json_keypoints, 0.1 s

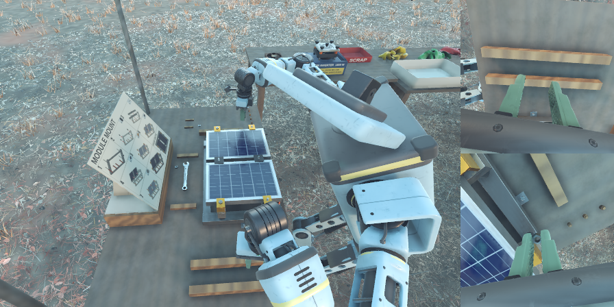R 447 -399 945, 0 0 -100, -15 -99 0, 12. L 365 331 988, 1 0 -100, 100 1 1, 34. Base. Camera 405 607 1643, 8 -72 -69, -99 -10 0
{"right": {"points": [446.6, -399.0, 1064.8, 449.2, -383.4, 944.7, 444.5, -415.1, 944.8]}, "left": {"points": [363.3, 331.7, 1108.4, 391.5, 331.4, 988.7, 337.6, 331.1, 988.1]}, "base": [0.0, 0.0, 0.000]}

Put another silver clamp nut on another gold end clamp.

{"right": {"points": [410.5, -371.8, 1082.8, 409.9, -361.0, 962.8, 409.4, -381.0, 962.7]}, "left": {"points": [363.3, 331.3, 1108.5, 391.7, 331.3, 988.9, 337.7, 330.9, 988.2]}, "base": [0.1, -0.2, 0.000]}
